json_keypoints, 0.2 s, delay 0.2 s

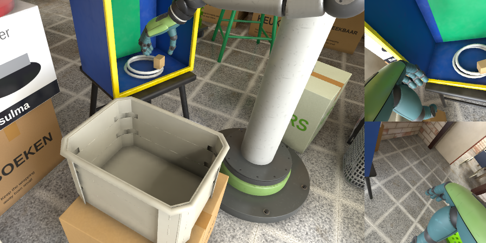R 342 -497 827, 0 0 -100, 100 0 0, 96, tips 15 -12 123, 21 106 124, 4 106 125, -13 107 122, -28 104 102. L 430 137 637, -2 -16 -99, -100 0 2, 49, tips 15 -17 124, 21 -80 125, 4 -81 125, -12 -82 122, -27 -84 109. Camera 244 903 1024, 9 -75 -65, -98 -19 8
{"right": {"points": [342.4, -497.4, 947.3, 284.4, -497.4, 827.3, 400.4, -497.4, 827.2], "thumb": [14.9, -12.0, 123.1], "index": [21.1, 105.6, 124.2], "middle": [3.9, 106.3, 125.3], "ring": [-12.6, 106.7, 121.6], "little": [-28.1, 104.3, 102.2]}, "left": {"points": [432.4, 156.0, 755.4, 395.5, 136.9, 637.7, 464.2, 136.7, 636.2], "thumb": [15.0, -17.1, 124.3], "index": [20.9, -80.4, 125.5], "middle": [4.1, -81.1, 125.1], "ring": [-12.4, -82.3, 121.6], "little": [-27.1, -84.0, 109.1]}}

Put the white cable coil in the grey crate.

{"right": {"points": [342.4, -497.4, 947.3, 284.4, -497.3, 827.3, 400.4, -497.3, 827.3]}, "left": {"points": [461.5, 75.4, 716.1, 416.2, 52.9, 601.0, 490.3, 41.4, 598.5], "thumb": [14.5, -11.8, 123.9], "index": [20.9, -81.6, 125.2], "middle": [4.1, -82.5, 124.8], "ring": [-12.5, -82.9, 121.6], "little": [-27.1, -84.1, 109.1]}}
